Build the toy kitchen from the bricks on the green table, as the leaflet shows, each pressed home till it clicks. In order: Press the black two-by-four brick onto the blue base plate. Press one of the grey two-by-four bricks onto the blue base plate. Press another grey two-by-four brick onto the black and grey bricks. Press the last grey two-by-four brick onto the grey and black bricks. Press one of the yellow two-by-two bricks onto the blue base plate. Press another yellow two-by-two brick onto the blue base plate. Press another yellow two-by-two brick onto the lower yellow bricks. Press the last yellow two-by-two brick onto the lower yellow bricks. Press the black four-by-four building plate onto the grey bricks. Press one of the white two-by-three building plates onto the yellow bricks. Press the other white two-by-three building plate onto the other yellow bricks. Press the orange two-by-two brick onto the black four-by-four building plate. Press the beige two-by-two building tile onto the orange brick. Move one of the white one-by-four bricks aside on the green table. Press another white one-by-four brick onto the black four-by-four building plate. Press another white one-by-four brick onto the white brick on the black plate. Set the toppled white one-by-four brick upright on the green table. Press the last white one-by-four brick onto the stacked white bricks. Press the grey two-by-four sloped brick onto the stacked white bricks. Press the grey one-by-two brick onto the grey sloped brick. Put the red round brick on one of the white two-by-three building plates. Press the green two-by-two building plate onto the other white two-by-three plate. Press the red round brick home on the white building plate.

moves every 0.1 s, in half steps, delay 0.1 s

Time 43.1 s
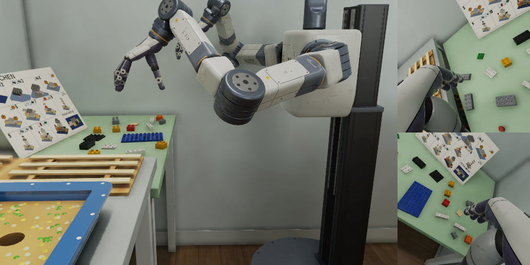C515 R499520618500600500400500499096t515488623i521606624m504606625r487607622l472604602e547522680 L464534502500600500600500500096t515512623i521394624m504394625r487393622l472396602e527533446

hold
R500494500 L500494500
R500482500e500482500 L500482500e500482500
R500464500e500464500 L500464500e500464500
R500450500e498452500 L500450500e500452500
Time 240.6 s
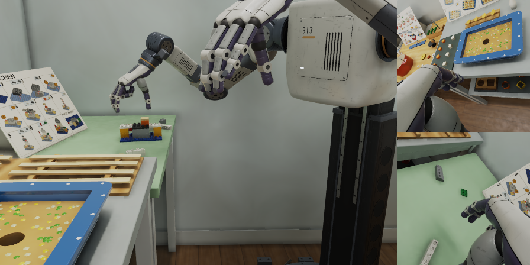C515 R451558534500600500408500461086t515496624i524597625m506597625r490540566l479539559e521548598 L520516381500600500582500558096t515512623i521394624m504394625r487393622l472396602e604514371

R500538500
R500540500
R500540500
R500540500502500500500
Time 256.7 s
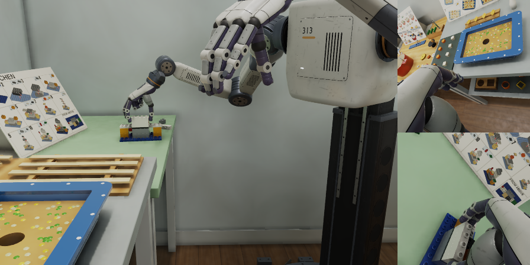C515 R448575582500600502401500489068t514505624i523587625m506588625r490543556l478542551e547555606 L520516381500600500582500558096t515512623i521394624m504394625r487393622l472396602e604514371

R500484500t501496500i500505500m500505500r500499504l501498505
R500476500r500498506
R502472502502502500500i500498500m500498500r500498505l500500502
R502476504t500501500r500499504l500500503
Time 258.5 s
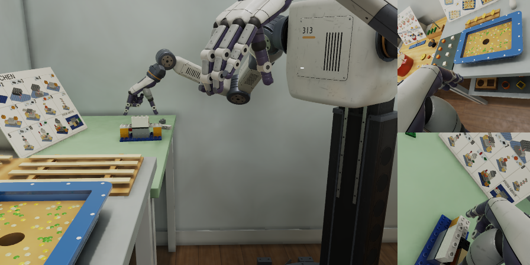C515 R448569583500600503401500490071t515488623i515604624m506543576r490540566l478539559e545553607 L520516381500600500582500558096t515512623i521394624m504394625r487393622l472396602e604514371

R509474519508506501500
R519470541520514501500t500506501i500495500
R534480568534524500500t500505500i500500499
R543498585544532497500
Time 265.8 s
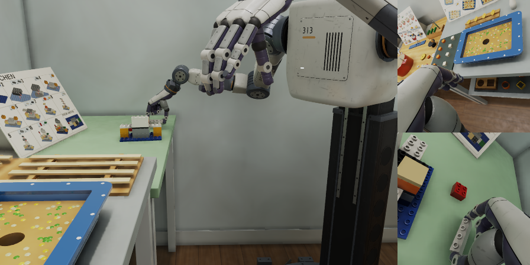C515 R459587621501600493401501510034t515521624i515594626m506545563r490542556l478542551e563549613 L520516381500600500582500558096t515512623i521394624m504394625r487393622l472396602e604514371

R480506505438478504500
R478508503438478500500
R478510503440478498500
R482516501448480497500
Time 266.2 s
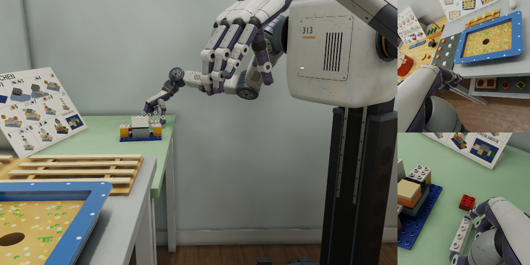C515 R455588620505585448400501492034t515521624i515594626m506545563r490542556l478542551e548548611 L520516381500600500582500558096t515512623i521394624m504394625r487393622l472396602e604514371

R486522501458484495500
R492522501468488496500
hold
hold
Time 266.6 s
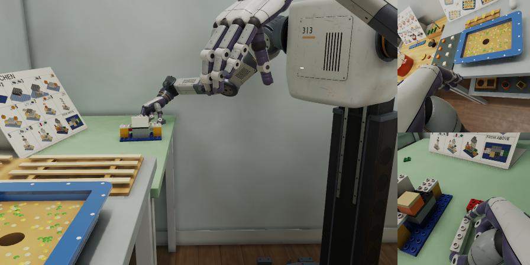C515 R453591620512571431401500483034t515521624i515594626m506545563r490542556l478542551e531543608 L520516381500600500582500558096t515512623i521394624m504394625r487393622l472396602e604514371

hold
hold
R500508500
R500512500
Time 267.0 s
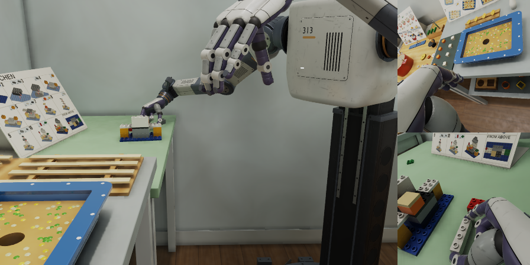C515 R453591620512571431401500483034t515521624i515594626m506545563r490542556l478542551e532543608 L520516381500600500582500558096t515512623i521394624m504394625r487393622l472396602e604514371

R500510500
hold
hold
hold
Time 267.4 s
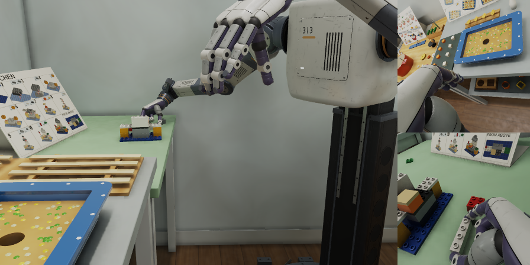C515 R453592620512571431401500483035t515520624i515595626m506545563r490543556l478542551e531543608 L520516381500600500582500558096t515512623i521394624m504394625r487393622l472396602e604514371

Rt501511498i500489501r500501500
R500500500t500504500i500496501
Rt500499500i500501500r500499500
Rt500497500i500503500r500499500
Rt500495500i500505499
R500498500t500480500i500508498m500499505r500500503l501498502
R498488506i500505498m500498507r500499504l500499503
R497474512i500501500m500498507r500499507l500498506
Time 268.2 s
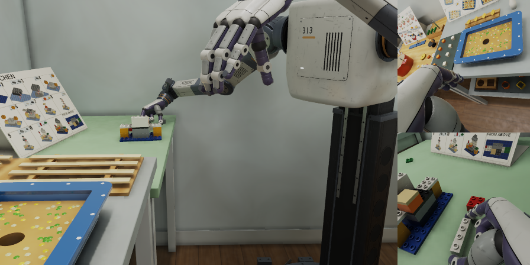C515 R453592620512571431401500483051t515507625i515602625m506544566r490542558l479541552e531543608 L520516381500600500582500558096t515512623i521394624m504394625r487393622l472396602e604514371

R497454518i500495501m500500506
R497444520i500493501m500501504r500500504l500500503
R497458514i500494500m500501503r500500502l501500502
Rr500500502
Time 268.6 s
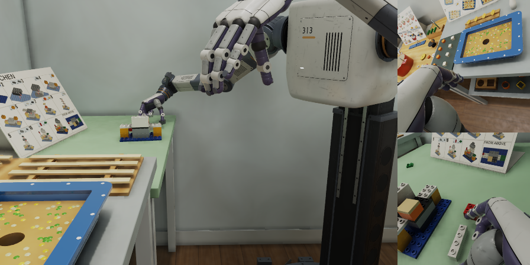C515 R453583623512572431401500483056t515499624i515596626m506543573r490541564l478540558e531538610 L520516381500600500582500558096t515512623i521394624m504394625r487393622l472396602e604514371

R500498500
Rl500500501
hold
Rm500500501
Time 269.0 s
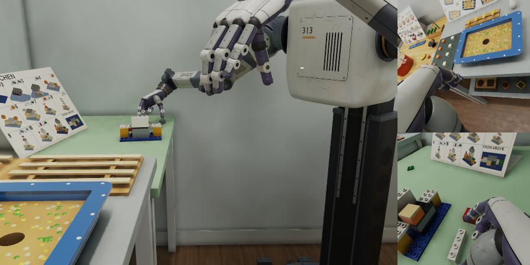C515 R452582623512571431401500483056t515499624i515595625m506543574r490541566l479539559e531538611 L520516381500600500582500558096t515512623i521394624m504394625r487393622l472396602e604514371

Rt500497500i502503500m499501511
Rt500493500i505507500m498513534
Rt500491499i506506500m499544547
Rt500492498i506506499m501557537
Rt500496499i504504499m502548516
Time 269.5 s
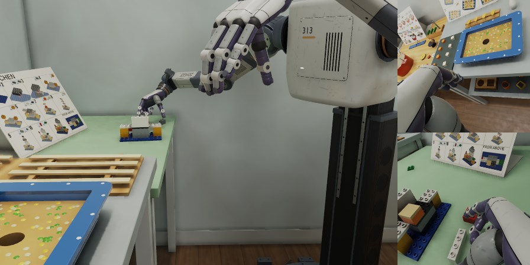C515 R452582623512571431401500483087t515490623i522602625m505581624r490541566l479539559e531538611 L520516381500600500582500558096t515512623i521394624m504394625r487393622l472396602e604514371

Rm501525502
hold
hold
hold
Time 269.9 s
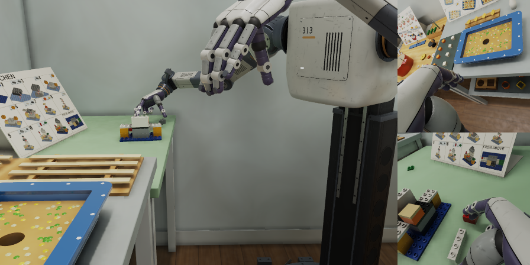C515 R452582623512571431401500483096t515488623i524605624m506606626r490541566l479539559e531538611 L520516381500600500582500558096t515512623i521394624m504394625r487393622l472396602e604514371

R498492496516500503500t500511501i500485501m500489499
R497484488534500506500
R497482482548502507500t500513501m500488500
R496490476556502510500t500505500i500497500
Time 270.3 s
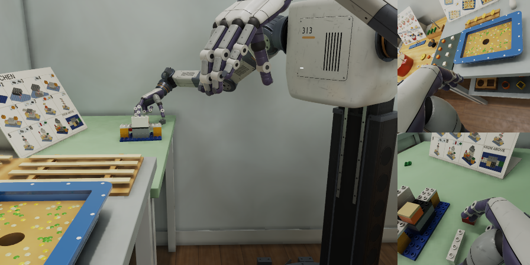C515 R452581622510581442401500483081t515498624i524591625m506596625r490541566l479539559e540542613 L520516381500600500582500558096t515512623i521394624m504394625r487393622l472396602e604514371

R496502474560502510500i500498500m500498500
R496510476561502510500t500508500i500496500m500496500r500500499l500500499
R497516480558502510500t500502500i500499500m500499500r500499500l501500500e549498511
R497522484550500509500i500501500m500499500
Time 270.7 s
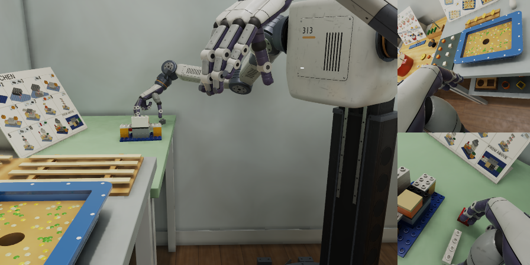C515 R451582619504598480401501485069t515505624i524588625m506591625r490541565l478539559e552544615 L520516381500600500582500558096t515512623i521394624m504394625r487393622l472396602e604514371

R499522490536500506500r500500501l500500501
hold
Ri500501500
hold
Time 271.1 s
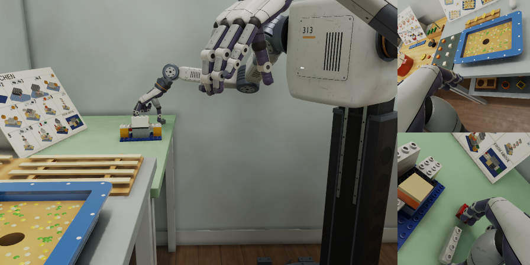C515 R450585618500600500401500486071t515504624i524589625m506590625r490540566l478539560e555543615 L520516381500600500582500558096t515512623i521394624m504394625r487393622l472396602e604514371

hold
R502510498
R502518496
R502524498
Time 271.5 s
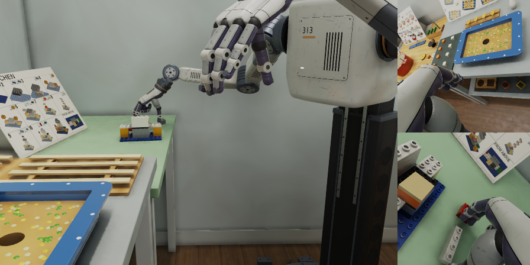C515 R451587618500600500401500486071t515504624i524590625m506590625r490540566l478539560e556544615 L520516381500600500582500558096t515512623i521394624m504394625r487393622l472396602e604514371

R500522500
R500520500
R500514500
R500508500
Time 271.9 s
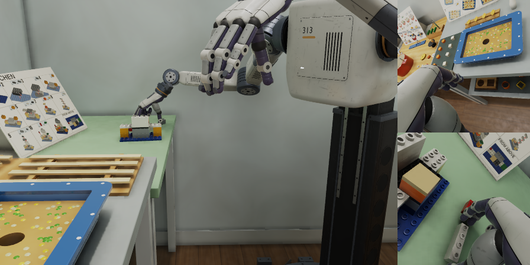C515 R451591618500600500401500486071t515504624i524590625m506590625r490540566l478539560e556545614 L520516381500600500582500558096t515512623i521394624m504394625r487393622l472396602e604514371

hold
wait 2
Rt500505500i500495500m500495500
hold
Rt500505500i500495500m500495500
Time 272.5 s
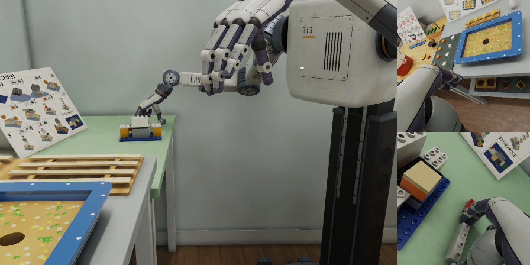C515 R451591618500600500401500486067t515506624i524587625m506588625r490540566l478539560e556546614 L520516381500600500582500558096t515512623i521394624m504394625r487393622l472396602e604514371

Rt500504500i500495500m500495500
Rt500499500i500495500m500495500
Rt500501500i500499500m501500500
Rt500509500i500498500m500498500r500500499l501500499
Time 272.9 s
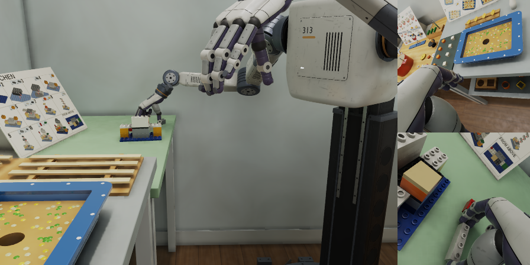C515 R451591618500600500401500486061t515507624i524583625m506583625r490540566l478539560e556546614 L520516381500600500582500558096t515512623i521394624m504394625r487393622l472396602e604514371

Rt501518499i499495500m500496499r500500497l501500497
Rt501521498i499492500m500492499
Rt501518498i499491499m500491498r500500497
Rt501519498i499488499m500489498r500500497l500500498
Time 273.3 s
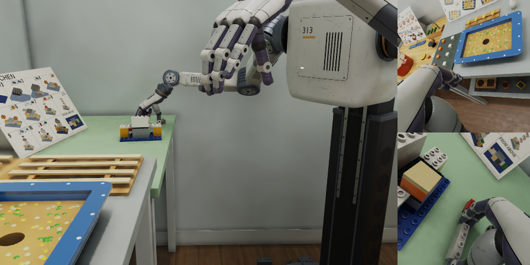C515 R451591618500600500401500486059t515511624i524584626m506584625r490540564l479539557e556546614 L520516381500600500582500558096t515512623i521394624m504394625r487393622l472396602e604514371

Rr500500497l500500498
Ri499489499r500500497l500500498
Rr500500497l501501498
hold
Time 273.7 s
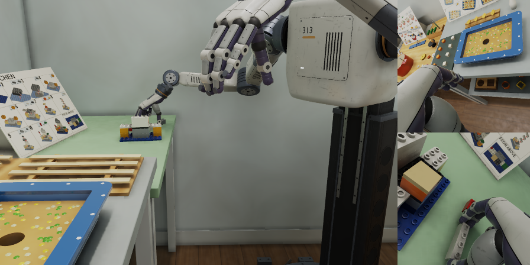C515 R451591618500600500401500486058t515510625i524583625m506584625r490540559l479540554e556546614 L520516381500600500582500558096t515512623i521394624m504394625r487393622l472396602e604514371

R500496500r500501497l500501498
R500476498
R498450494
R497422480500502498500r499501499l500501498
R496408466
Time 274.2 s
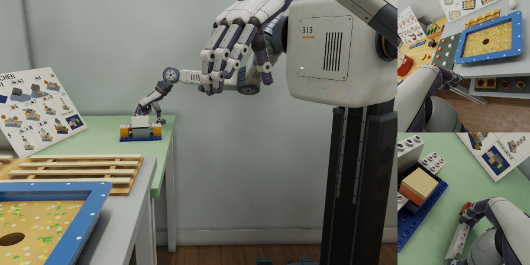C515 R451585617500600500401500486058t515510625i524583625m506584625r490541557l479541552e555543616 L520516381500600500582500558096t515512623i521394624m504394625r487393622l472396602e604514371

R496408444500502500500t501520497m500488498r499501499
R493418425498502500500i500498500m500485497r500502499e483476511
R492436411
R490452403498502498500
